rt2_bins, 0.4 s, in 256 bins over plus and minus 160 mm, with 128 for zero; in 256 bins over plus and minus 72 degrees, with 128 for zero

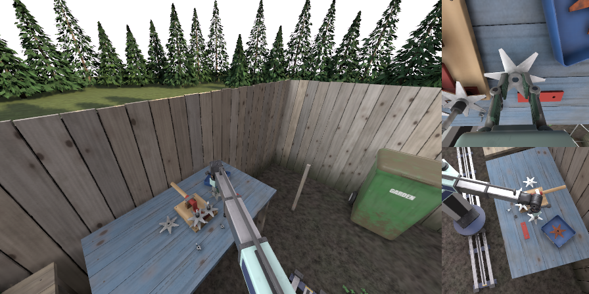R 765 407 61, 0 0 -100, 87 -49 0, 27. Base. Camera 43 192 840, 85 21 -48, 24 -97 0

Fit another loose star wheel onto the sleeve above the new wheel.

0 98 130 180 128 128 128 254 128 128 128
